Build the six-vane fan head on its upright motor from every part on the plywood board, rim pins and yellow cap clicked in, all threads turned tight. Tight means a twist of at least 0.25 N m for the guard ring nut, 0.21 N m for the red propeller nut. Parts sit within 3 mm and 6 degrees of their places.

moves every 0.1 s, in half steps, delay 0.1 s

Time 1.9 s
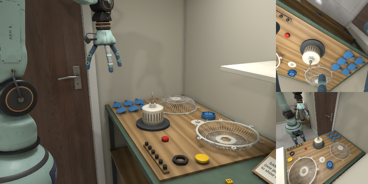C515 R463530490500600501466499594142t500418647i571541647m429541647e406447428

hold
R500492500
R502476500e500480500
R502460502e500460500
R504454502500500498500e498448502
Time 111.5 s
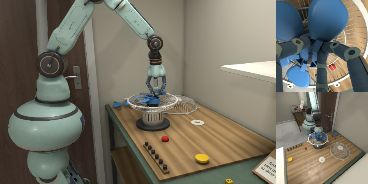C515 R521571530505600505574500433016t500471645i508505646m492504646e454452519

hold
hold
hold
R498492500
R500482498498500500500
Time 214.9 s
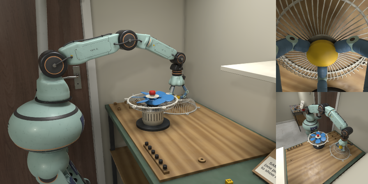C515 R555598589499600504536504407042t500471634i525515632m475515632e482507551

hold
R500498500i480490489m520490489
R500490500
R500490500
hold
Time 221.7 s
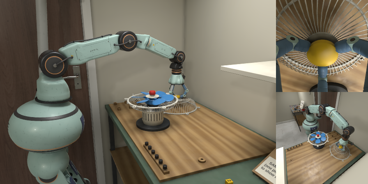C515 R554597589499600497536497407042t500471634i525516632m475516632e482509553

R502514500
R502514500
hold
hold
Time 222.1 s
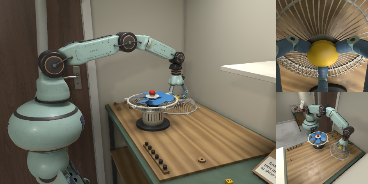C515 R554598589500600497537497407042t500472633i525516632m476516632e482509553

R502500500
R502490500
R502490500
hold
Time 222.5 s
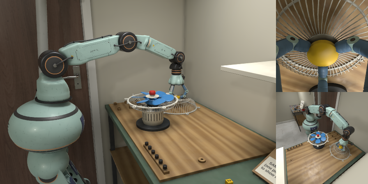C515 R555597589499600496537497407042t500471634i525516632m476516632e482508553

hold
hold
R498506500
R496512500
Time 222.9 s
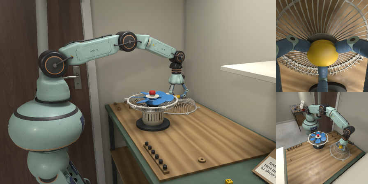C515 R554597589500600496537496407042t500471634i525516632m476516632e482508553

R496514500
R498514500
hold
R498512498
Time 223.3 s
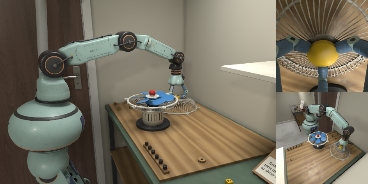C515 R554598589500600497537497407042t500472633i525516632m476516632e482508553

hold
Rt500512496i478489487
R498510498
R498500498
R498490498
R498490500i477489486
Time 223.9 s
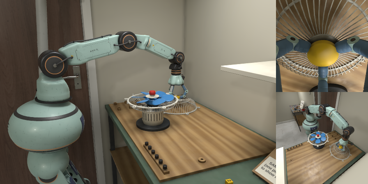C515 R554597589500600497537497407042t500471634i525516632m476516632e482508553

hold
R500500500
hold
hold
R502504498506502502500
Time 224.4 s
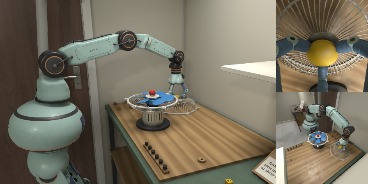C515 R554596589500600496537496407042t500471635i525516632m476516632e481507553

R502508498512502503500
R502512498510500503500
R502512498
R500510500502500502500
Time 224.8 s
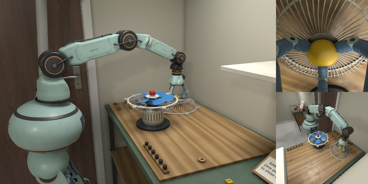C515 R554598589498600502536503407042t500471634i525516632m476516632e482507551

hold
Ri478490487
hold
Rt500511495i483492492m517492492
R500506498t500504499i494497498m506497498
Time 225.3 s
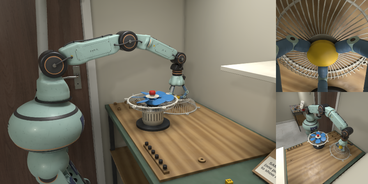C515 R554598589498600503536504407042t500471634i525516632m476516632e483508551

Rt500499500i500500501m499500500
R500504500t500497500i502501501m498502500
R500500500498500500500t500495503i504502504m496503503
R500494500496500496500t500494503i506503506m495503505
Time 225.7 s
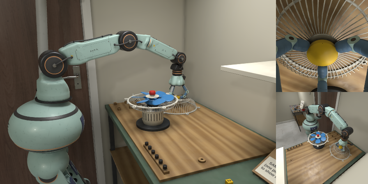C515 R554598589498600503536504407047t500469634i527516632m473517633e483508551

R500488502496500494500t500494503i507503507m495502505
R500482502t500497500i506503505m498500502
R502480502t500500499i502501501
R502486500t500501499i498499498
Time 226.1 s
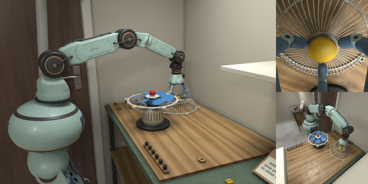C515 R555595589500600501536501407059t500463637i533519640m468519638e481504551

Rt500501501
Rt500500501
hold
Rt500503498i495497495m505497495
R500500500t500512495i490494495m510494495
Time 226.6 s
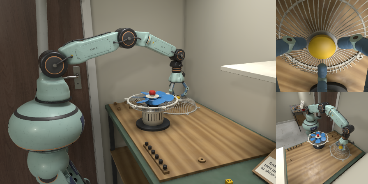C515 R555593589500600501536501407056t500464637i531518637m469518637e481504551

R500498500i490494496m510494496
Ri492495499m508495499
hold
Rt500502500i497498500m503498500
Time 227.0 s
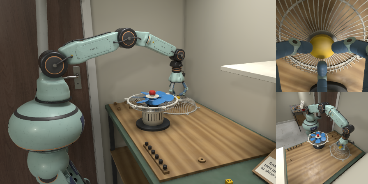C515 R555593589500600501536501407032t500475632i520512633m480512633e481504551

R500502500t500493502i497499499m503498499
R500508500t500503500i499500500m501499500
R500516500
R500520500
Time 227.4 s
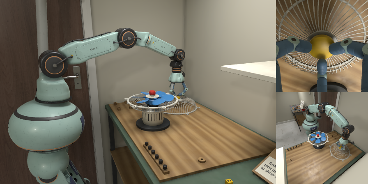C515 R555594589500600501536501407028t500475633i518511632m482510633e482505551

R500520500
R498524500
R498530500
R498528500t500502499i497498499m504498499
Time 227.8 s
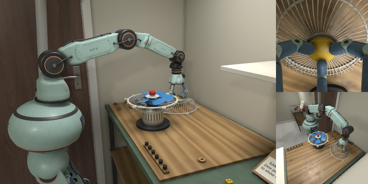C515 R555596589501600501536501407026t500479632i518511631m482510631e482506552

Rt500507497i490494495m510494495
Rt500512494i483490490m516490490
Rt500513493i482489488m517490488
R500516498t500508497i489493493m511494493
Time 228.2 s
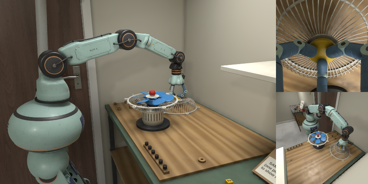C515 R555597590501600501536501407005t500487625i508505624m492504624e482507552

R500500498t500499504i499500502m501501503
R500488498t500485511i513508510m487509511
R500480498t500477512i523514513m476516514
R500478500t500475510i523514511m477515511
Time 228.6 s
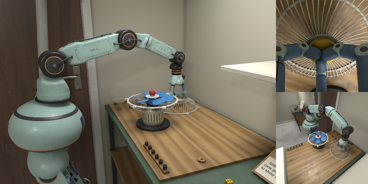C515 R555596589500600501536501407015t500482631i512507630m488506630e482505551

R500488500t500484505m485509506
Rt500494502i507504502
R500500500
R500502500t500501500
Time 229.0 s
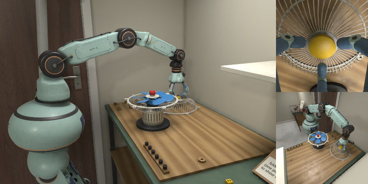C515 R555594589500600501536501407057t500462639i531518638m469518639e481504551

R500508500
R500516500
R500524500
R500526500
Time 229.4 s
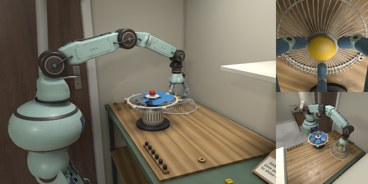C515 R555596589500600501536501407057t500463639i532518638m468518639e482506552

R498522500
R498520500498500500500
Rm500500501
Ri501500501
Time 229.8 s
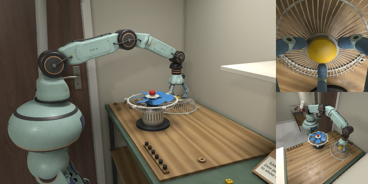C515 R555596589501600501536500407057t500464637i532519638m468519638e482506552

R500520498t500502500i496497495m505497495
R500522498t500505495
R500524498i496497496
R500522496i496498499m500500499
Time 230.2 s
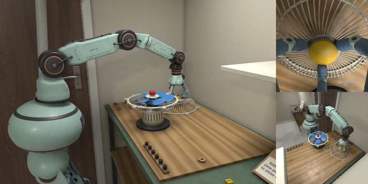C515 R555598590500600501536501407048t500468632i528516633m472516633e482507552

R500518498t500501500i495498500m499501501
Rt500501501i500501501
Rt500502501
Rt500503501
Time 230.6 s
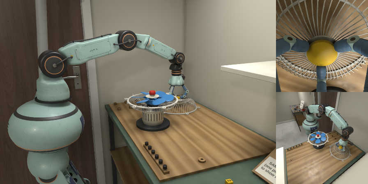C515 R555598589501600500536500407046t500469632i527515632m472515632e482507552

Rt500503501i501501501
Rt500501500i496498499m505498499
Rt500507497i487493494m513493494
R500506498t500513494i480488488m521488488
R500496498t500515493i478488487m522488487
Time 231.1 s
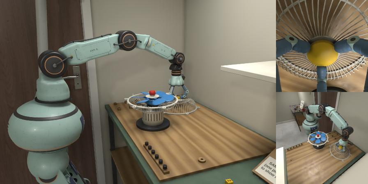C515 R555598589501600500536500407043t500471631i526514631m473515631e482507552

R500482498
R500472500
R500478500
hold
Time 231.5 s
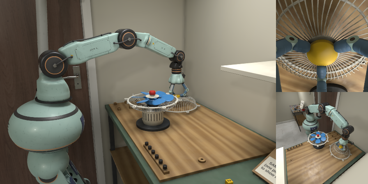C515 R555594589501600500536500407043t500471632i526514632m474514631e481505552

R500498500
hold
R500494500
R500474500
R500448500
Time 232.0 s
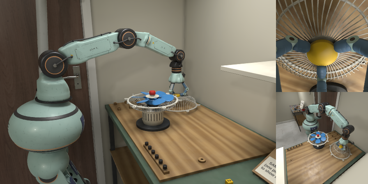C515 R555593589500600500536500407043t500471632i526514632m474514631e481503551

R500420500
R500400500
R500392500
R500388498
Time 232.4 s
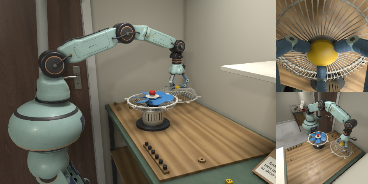C515 R555575589501600500536500407043t500471632i526514632m474514631e479495550

R496390494
R489398483
R473420456
R455446429
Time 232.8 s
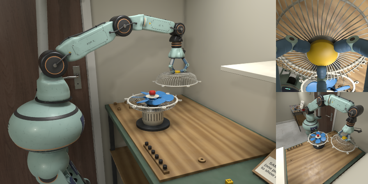C515 R553552586501600500536500407043t500471632i526514632m474514631e474482546

R443474415
R440490410500500502500
R440498410
R440500408
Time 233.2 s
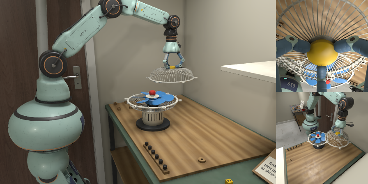C515 R541548568500600501536500407043t500471632i526514632m474514631e462461535

R440500410
R438500408
R438498408
R440500408500500502500
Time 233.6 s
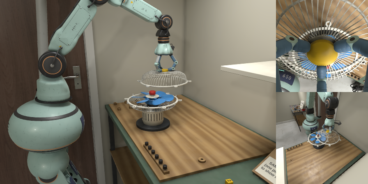C515 R528548548500600501536501407043t500471632i526514632m474514631e450450525

R442504411
R449512421
R462530442
R478546465
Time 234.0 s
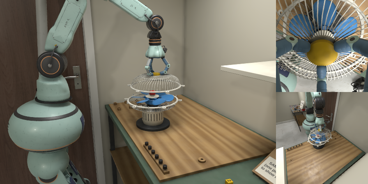C515 R516550529500600501536501407043t500471632i526514632m474514631e442445519

R491550487
R498544496
R498526500
R500508500
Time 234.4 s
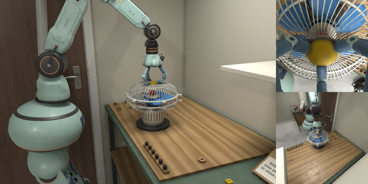C515 R514561526500600501536501407043t500471632i526514632m474514631e446446519

hold
hold
hold
R500506500
R500514500
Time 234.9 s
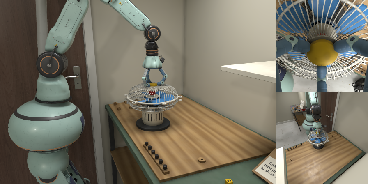C515 R514561526500600501536501407043t500471632i526514632m474514631e446447519

R500516500
R500514500
R500508500
hold
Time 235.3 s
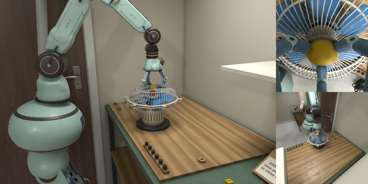C515 R514564526500600501536501407043t500471632i526514632m474514632e448448519

hold
Rt500508497i488494495m512494495
R500496500t500501500i499500500m501500500
R500476500t500498500i502501501m498501502
R500454500t500496501i503502503m496502504
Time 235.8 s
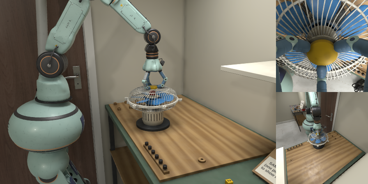C515 R514564526500600501536501407044t500471633i526515632m473515632e447447519

R500444500t500494503i505503505m495503506
R500450500i504502504m497502503
R500468500t500498502i502502502
hold
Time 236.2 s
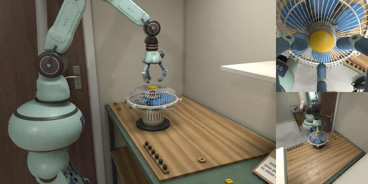C515 R514553526500600501536501407055t500465635i531517637m468517637e442444518

hold
hold
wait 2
Rt500493505i505503504m495504504
Rt500482510i518510510m483511510
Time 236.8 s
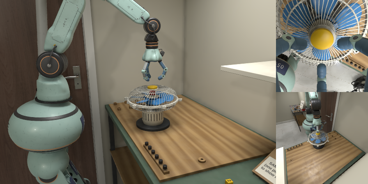C515 R514552526500600501536501407055t500465636i531518637m468517637e442444518

Rt500464511i531518510m469518510
Rt500462506i530517506m470517506
Ri523513500m477513500
Rt500487498
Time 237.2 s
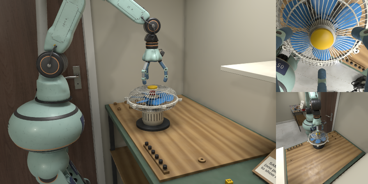C515 R514552526500600501536501407131t500426648i563536648m437536648e442444518

Ri505503499
hold
hold
R495502488t500506501i495497500m505497500
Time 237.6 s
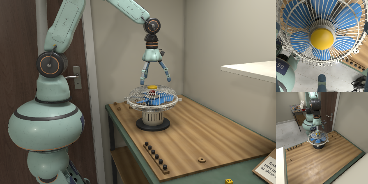C515 R514552526500600501536501407142t500418646i571541647m429541647e442444518

R488504475t500514500i490494500m510494500
R486504469i490495500m510495500
R484504467t500509499i491495499m509495499
R481506459t500505500i491495500m509495500
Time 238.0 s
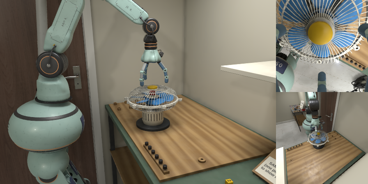C515 R512553521500600501536501407123t500431647i561535647m440535647e440443516

R477508449t500504500i491494500m509495500
R475508445t500505500i490494500m510494500
R475508445t500506500i490494500m510494500
R472510444t500508500i490495500m510494500
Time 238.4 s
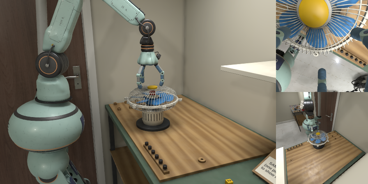C515 R507555510500600501536501407102t500437647i549528647m451528647e437442513

R474512441t500508500i490494500m510494500
R476516441t500508500i490494500m510494500
R478518443t500508500i490494500m510494500
R482520441t500509500i489494500m511494500
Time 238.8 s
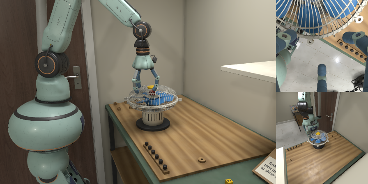C515 R501558498500600501536501407077t500447647i538522647m463522647e436441509

R482524443t500511500i489494500m511494500
R487530445t500512500i489494500m511494500
R491534446t500512500i489494500m511494500
R497538450t500512500i490494500m510494500
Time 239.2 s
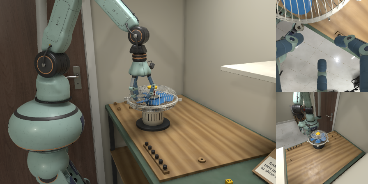C515 R498564486500600501536501407049t500461647i525515647m475515647e439443505

R501542454t500512500i495497500m505497500
R505546458498502498500t500512500i496498500m503498500
R508548461t500503499i495497498m505497498
R512552465t500509496i485491493m515491493
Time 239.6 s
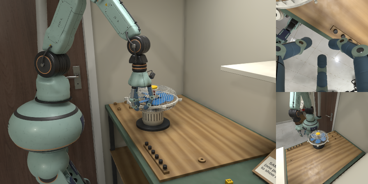C515 R499573476500600500536500407028t500475647i518510647m482510647e447448499

R514554469t500503499i496498498m504498498
R514552473t500513496i488493493m512493493
R513550479t500499502i508504503m492505503
R509550483t500500501i502501501m498501501
